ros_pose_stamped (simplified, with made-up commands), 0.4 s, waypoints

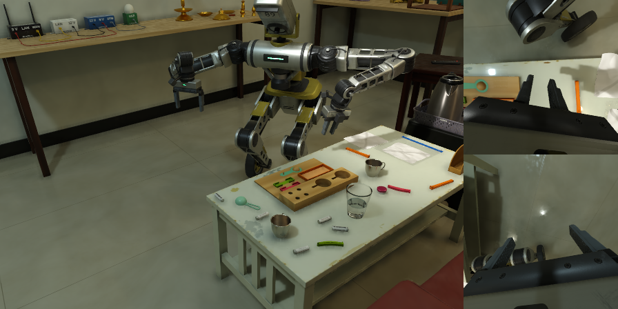R 403 -290 208, 0 0 -100, 0 -100 0, 110. L 226 283 112, -11 -26 -96, -70 70 -11, 30. Base. Camera 1695 554 780, -79 -39 -47, -43 90 -3
right_pose: {position: {x: 0.4027, y: -0.2896, z: 0.2082}, orientation: {x: -1.000, y: 0.000, z: 0.000, w: 0.000}}
right_gripper: {position: 0.1100}
left_pose: {position: {x: 0.2265, y: 0.2831, z: 0.1115}, orientation: {x: 0.372, y: -0.917, z: 0.099, w: 0.103}}
left_gripper: {position: 0.0300}
base: {forward: 0.0000, left: 0.0000, turn_left: 0.000}

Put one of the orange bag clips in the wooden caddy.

right_pose: {position: {x: 0.4026, y: -0.2893, z: 0.2082}, orientation: {x: -1.000, y: 0.000, z: 0.000, w: 0.000}}
left_pose: {position: {x: 0.1471, y: 0.3696, z: 0.0522}, orientation: {x: 0.534, y: -0.819, z: 0.114, w: 0.176}}
